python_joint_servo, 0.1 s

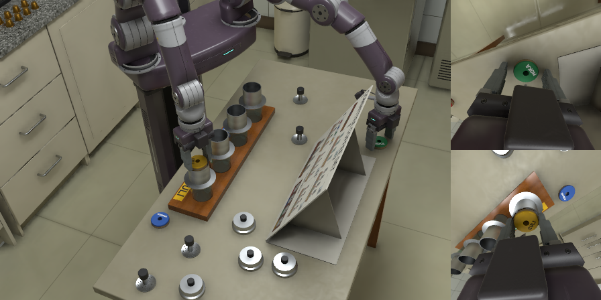R joints 6 22 30 105 0 22 -6, 402 -225 157, 0 0 -100, 0 -100 0, 51. L joints 16 74 14 49 0 43 -16, 565 333 19, 0 0 -100, 0 -100 0, 75. Torso joints 828. Base. Camera 1329 -721 1137, -62 40 -67, 59 81 -7
right.servo_j([0.105, 0.382, 0.527, 1.841, -0.003, 0.390, -0.102])
right.gripper.move(0.051)
left.servo_j([0.281, 1.289, 0.237, 0.859, 0.006, 0.759, -0.282])
left.gripper.move(0.075)
torso.move(0.828)
base.move(0.000, 0.000, 0.000)

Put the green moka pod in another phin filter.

right.servo_j([0.105, 0.382, 0.527, 1.840, -0.003, 0.391, -0.102])
right.gripper.move(0.045)
left.servo_j([0.280, 1.293, 0.235, 0.856, 0.005, 0.762, -0.281])
left.gripper.move(0.046)
base.move(0.000, 0.000, -0.001)
